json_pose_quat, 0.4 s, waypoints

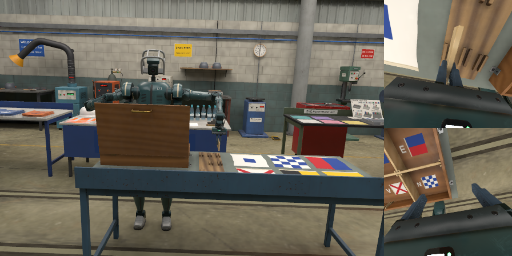R 367 -289 230, -1 -1 -100, 0 -100 1, 110. L 347 550 106, 2 0 -100, -1 -100 0, 8. Base. Camera 2500 333 663, -98 0 -20, 0 100 3
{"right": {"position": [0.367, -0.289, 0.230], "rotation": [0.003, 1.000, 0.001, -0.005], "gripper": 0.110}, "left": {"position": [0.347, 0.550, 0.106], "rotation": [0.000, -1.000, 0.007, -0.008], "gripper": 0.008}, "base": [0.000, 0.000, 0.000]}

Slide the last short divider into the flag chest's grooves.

{"right": {"rotation": [0.002, 1.000, 0.001, -0.005]}, "left": {"position": [0.367, 0.490, 0.146], "rotation": [-0.002, -1.000, 0.006, -0.006], "gripper": 0.000}, "base": [-0.001, 0.000, 0.000]}
